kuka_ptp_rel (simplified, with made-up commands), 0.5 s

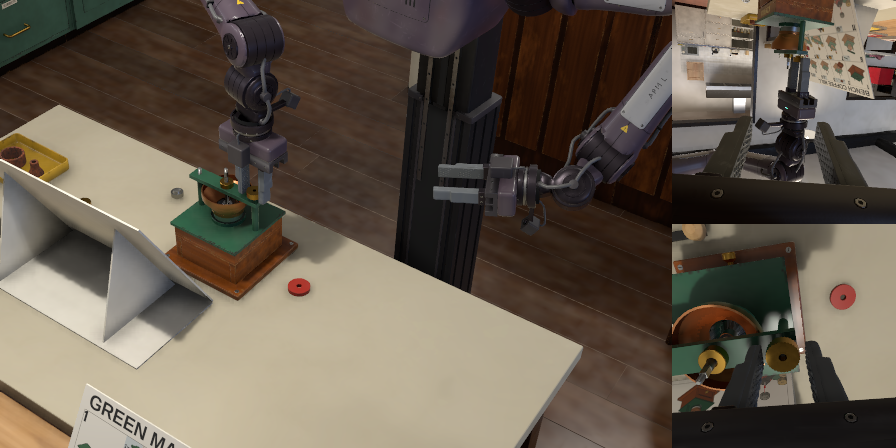R joints 95 14 -107 91 -74 5 164, 463 -15 178, 0 0 -100, -5 100 0, 35. L joints 50 107 -119 124 25 50 44, 281 243 228, 48 -87 -12, 88 48 0, 53. Torso joints 816. Base. Camera 1402 937 1200, -60 -49 -63, -65 76 3

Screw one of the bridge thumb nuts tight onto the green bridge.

R: PTP_REL {A1 -0.06, A2 0.18, A3 -0.08, A4 -0.01, A5 0.07, A6 -0.04, A7 -0.19}
L: PTP_REL {A1 0.03, A2 -0.05, A3 -0.01, A4 -0.05, A5 0.01, A6 -0.01, A7 0.05}
